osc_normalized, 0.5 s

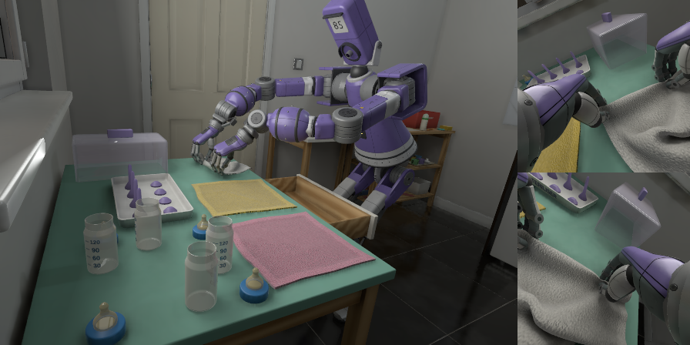R 699 -167 794, -5 6 -100, 100 1 -5, 2, tips 17 44 120, 21 62 124, 4 61 123, -13 62 122. L 689 -11 808, 4 -24 -97, -100 -1 -4, 1, tips 16 -43 122, 21 -59 126, 5 -58 125, -12 -52 122. Base. Camera 1076 985 1142, -46 -84 -30, -89 46 7

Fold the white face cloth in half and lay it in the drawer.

[-0.028, 0.000, 0.000, 0.000, 0.000, 0.000, 1.00, 0.001, 0.021, -0.005, -0.005, -0.025, -0.004, 0.005, -0.028, -0.003, 0.000, -0.023, 0.000, 0.000, 0.000, 0.000, 0.000, 0.000, 0.000, 1.00, 0.000, 0.000, 0.000, 0.000, 0.000, 0.000, 0.000, 0.000, 0.000, 0.000, 0.000, 0.000, 0.000, 0.000, 0.000]
